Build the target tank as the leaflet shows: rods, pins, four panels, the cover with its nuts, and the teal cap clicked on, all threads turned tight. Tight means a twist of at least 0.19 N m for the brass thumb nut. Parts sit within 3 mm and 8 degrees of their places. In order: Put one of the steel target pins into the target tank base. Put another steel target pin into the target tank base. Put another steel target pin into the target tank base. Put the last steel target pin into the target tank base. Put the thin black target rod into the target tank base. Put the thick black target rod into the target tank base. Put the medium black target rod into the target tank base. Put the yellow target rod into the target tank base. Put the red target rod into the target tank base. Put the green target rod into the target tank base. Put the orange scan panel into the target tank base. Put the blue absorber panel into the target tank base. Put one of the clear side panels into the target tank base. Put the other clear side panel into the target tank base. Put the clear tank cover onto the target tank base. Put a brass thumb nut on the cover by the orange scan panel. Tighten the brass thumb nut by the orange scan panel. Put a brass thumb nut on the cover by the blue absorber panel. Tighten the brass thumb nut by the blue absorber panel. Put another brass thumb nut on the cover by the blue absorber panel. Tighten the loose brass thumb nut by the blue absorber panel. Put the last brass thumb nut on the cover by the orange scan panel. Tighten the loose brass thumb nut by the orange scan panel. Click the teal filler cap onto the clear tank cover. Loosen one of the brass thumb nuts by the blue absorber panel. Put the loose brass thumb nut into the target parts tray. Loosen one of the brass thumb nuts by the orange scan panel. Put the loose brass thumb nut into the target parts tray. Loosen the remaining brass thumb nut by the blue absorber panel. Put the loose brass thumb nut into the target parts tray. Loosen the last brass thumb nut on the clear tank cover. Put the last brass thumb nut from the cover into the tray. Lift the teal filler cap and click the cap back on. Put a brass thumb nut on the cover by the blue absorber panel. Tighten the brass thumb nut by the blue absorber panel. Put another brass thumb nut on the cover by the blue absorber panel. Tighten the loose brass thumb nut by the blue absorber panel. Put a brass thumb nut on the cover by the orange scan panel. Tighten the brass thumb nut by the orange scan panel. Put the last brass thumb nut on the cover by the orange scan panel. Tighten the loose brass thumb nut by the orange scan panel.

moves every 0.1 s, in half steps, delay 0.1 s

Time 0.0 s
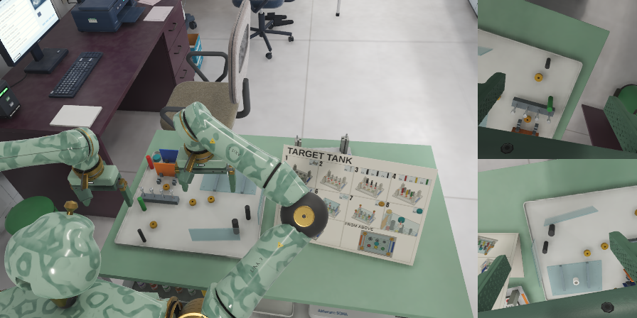C547 R467685398501600500400501508110e520655355 L398698399501600500400501508110e327644382

hold
R502498494504506500500
R505494487512516498500
R509492480516524498500
R510492476519528497500 L499498497
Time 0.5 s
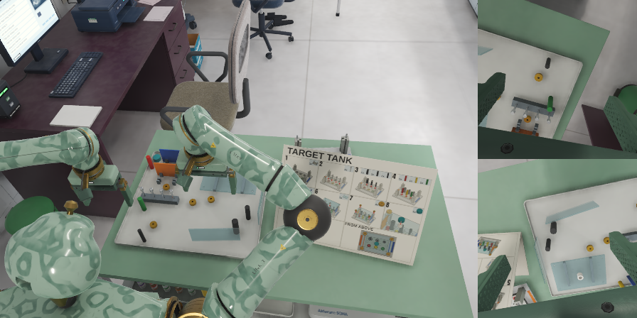C547 R468685396501600505401501515110e521656353 L398699400501600500400501508110e327644382

R512492477519528495500
R512492477518528494500
R512490477518530494500
R512490477517530492500
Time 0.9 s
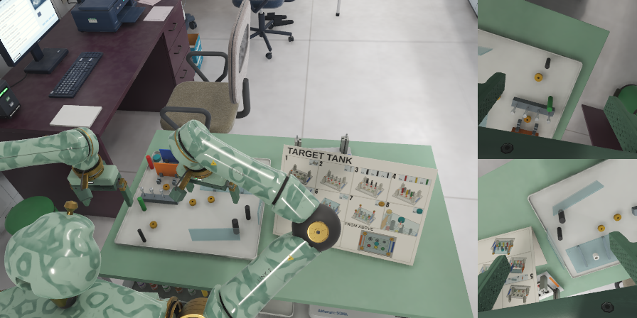C547 R471683391507598518407500536110e525656348 L398699399501600500400501508110e327644382

R513490475517528492500
R513492475517528492500
R513492475515528489500
R513490475514528487500
